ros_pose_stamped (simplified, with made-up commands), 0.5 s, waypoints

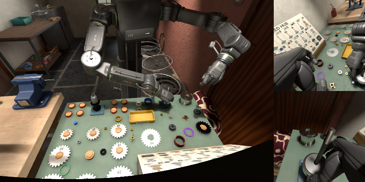R 469 42 854, -26 29 -92, 70 71 3, 37, tips 13 4 105, 12 70 106, 6 38 53, -8 36 47, -18 35 43. L 578 132 1040, -27 -21 -94, -62 79 1, 25, tips 13 -14 90, 13 -65 91, 5 -37 62, -9 -34 55, -18 -33 50. Base. Camera 910 -321 1404, -70 27 -66, 36 93 0
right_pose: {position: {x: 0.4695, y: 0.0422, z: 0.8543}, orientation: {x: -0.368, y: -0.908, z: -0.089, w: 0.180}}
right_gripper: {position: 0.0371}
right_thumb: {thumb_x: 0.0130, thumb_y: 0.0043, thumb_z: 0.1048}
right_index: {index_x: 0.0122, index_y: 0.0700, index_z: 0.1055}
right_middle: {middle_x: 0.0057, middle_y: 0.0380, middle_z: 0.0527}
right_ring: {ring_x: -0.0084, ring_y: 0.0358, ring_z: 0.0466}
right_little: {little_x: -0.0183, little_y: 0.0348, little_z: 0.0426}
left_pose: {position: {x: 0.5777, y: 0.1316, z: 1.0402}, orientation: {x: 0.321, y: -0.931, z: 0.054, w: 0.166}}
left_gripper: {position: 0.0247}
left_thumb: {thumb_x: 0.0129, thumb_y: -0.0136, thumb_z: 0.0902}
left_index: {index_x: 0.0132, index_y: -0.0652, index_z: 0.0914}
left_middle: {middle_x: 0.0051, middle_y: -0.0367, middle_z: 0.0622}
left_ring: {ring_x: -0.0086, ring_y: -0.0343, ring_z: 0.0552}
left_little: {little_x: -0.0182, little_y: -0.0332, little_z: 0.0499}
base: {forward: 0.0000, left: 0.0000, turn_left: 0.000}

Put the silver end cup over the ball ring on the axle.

right_pose: {position: {x: 0.4694, y: 0.0420, z: 0.8526}, orientation: {x: -0.368, y: -0.908, z: -0.088, w: 0.180}}
right_gripper: {position: 0.0222}
right_thumb: {thumb_x: 0.0142, thumb_y: 0.0229, thumb_z: 0.1038}
right_index: {index_x: 0.0144, index_y: 0.0518, index_z: 0.1031}
right_middle: {middle_x: 0.0057, middle_y: 0.0380, middle_z: 0.0526}
right_ring: {ring_x: -0.0085, ring_y: 0.0360, ring_z: 0.0464}
right_little: {little_x: -0.0177, little_y: 0.0339, little_z: 0.0435}
left_pose: {position: {x: 0.5775, y: 0.1319, z: 1.0403}, orientation: {x: 0.324, y: -0.930, z: 0.057, w: 0.164}}
left_gripper: {position: 0.0383}
left_thumb: {thumb_x: 0.0150, thumb_y: -0.0020, thumb_z: 0.1020}
left_index: {index_x: 0.0122, index_y: -0.0796, index_z: 0.1034}
left_middle: {middle_x: 0.0051, middle_y: -0.0368, middle_z: 0.0617}
left_ring: {ring_x: -0.0086, ring_y: -0.0343, ring_z: 0.0549}
left_little: {little_x: -0.0176, little_y: -0.0333, little_z: 0.0492}
